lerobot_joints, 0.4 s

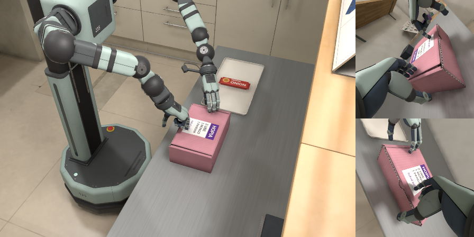R joints 121 45 41 95 37 -6 -59, 552 -266 922, -15 -5 -99, 92 35 -16, 45, tips 13 0 105, 12 78 105, 5 36 62, -9 34 55. L joints 96 5 52 65 2 -8 -70, 618 -105 902, 16 -28 -95, -49 81 -32, 62, tips 13 -2 105, 18 -76 105, 3 -77 105, -11 -77 102. Torso joints 730. Base. Camera 893 -1061 1779, -28 67 -69, 93 38 -1
{"right_j1.pos": 121.5, "right_j2.pos": 45.1, "right_j3.pos": 41.3, "right_j4.pos": 95.3, "right_j5.pos": 37.3, "right_j6.pos": -6.4, "right_j7.pos": -59.4, "right_grip.pos": 55, "right_thumb_x.pos": 13.1, "right_thumb_y.pos": -0.1, "right_thumb_z.pos": 104.6, "right_index_x.pos": 12.4, "right_index_y.pos": 78.0, "right_index_z.pos": 105.3, "right_middle_x.pos": 5.3, "right_middle_y.pos": 36.2, "right_middle_z.pos": 62.4, "right_ring_x.pos": -8.6, "right_ring_y.pos": 33.6, "right_ring_z.pos": 55.4, "left_j1.pos": 96.3, "left_j2.pos": 5.0, "left_j3.pos": 52.5, "left_j4.pos": 65.0, "left_j5.pos": 1.8, "left_j6.pos": -7.8, "left_j7.pos": -70.2, "left_grip.pos": 77, "left_thumb_x.pos": 13.0, "left_thumb_y.pos": -2.0, "left_thumb_z.pos": 104.6, "left_index_x.pos": 17.7, "left_index_y.pos": -76.4, "left_index_z.pos": 105.2, "left_middle_x.pos": 3.1, "left_middle_y.pos": -76.6, "left_middle_z.pos": 105.0, "left_ring_x.pos": -10.6, "left_ring_y.pos": -76.7, "left_ring_z.pos": 102.0, "t1.pos": 730.5, "forward.pos": 0.0, "left.pos": 0.0, "turn_left.pos": 0.0}

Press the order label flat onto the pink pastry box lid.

{"right_j1.pos": 120.6, "right_j2.pos": 44.9, "right_j3.pos": 41.2, "right_j4.pos": 94.8, "right_j5.pos": 36.6, "right_j6.pos": -6.3, "right_j7.pos": -59.7, "right_grip.pos": 56, "right_thumb_x.pos": 13.1, "right_thumb_y.pos": 0.0, "right_thumb_z.pos": 104.6, "right_index_x.pos": 12.8, "right_index_y.pos": 78.9, "right_index_z.pos": 105.2, "right_middle_x.pos": 5.3, "right_middle_y.pos": 36.2, "right_middle_z.pos": 62.5, "right_ring_x.pos": -8.7, "right_ring_y.pos": 33.6, "right_ring_z.pos": 55.5, "left_j1.pos": 95.6, "left_j2.pos": 4.7, "left_j3.pos": 52.3, "left_j4.pos": 64.1, "left_j5.pos": 1.6, "left_j6.pos": -8.2, "left_j7.pos": -70.3, "left_grip.pos": 77, "left_thumb_x.pos": 12.9, "left_thumb_y.pos": -2.3, "left_thumb_z.pos": 104.6, "left_index_x.pos": 17.7, "left_index_y.pos": -76.5, "left_index_z.pos": 105.2, "left_middle_x.pos": 3.1, "left_middle_y.pos": -76.8, "left_middle_z.pos": 105.2, "left_ring_x.pos": -10.6, "left_ring_y.pos": -76.8, "left_ring_z.pos": 102.0, "t1.pos": 730.1, "forward.pos": -0.1, "left.pos": 0.0, "turn_left.pos": 0.0}
